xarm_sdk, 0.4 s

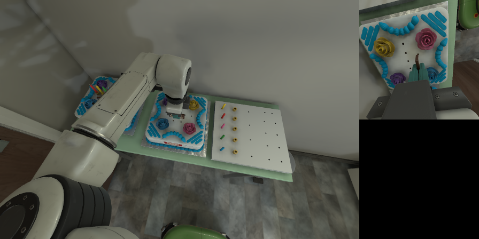R 748 260 114, 0 0 -100, -100 0 0, 6. Base. Head 10 64. Camera 503 206 579, 43 8 -90, 17 -99 0
arm.set_servo_cartesian([747.6, 260.3, 113.6, 180.0, 0.2, -90.2])
arm.set_gripper_position(57)
base.move(0.0, 0.0, 0.0)
head.move(9.9, 64.0)

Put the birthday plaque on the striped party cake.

arm.set_servo_cartesian([747.5, 259.4, 94.7, 180.0, 0.2, -90.2])
arm.set_gripper_position(62)
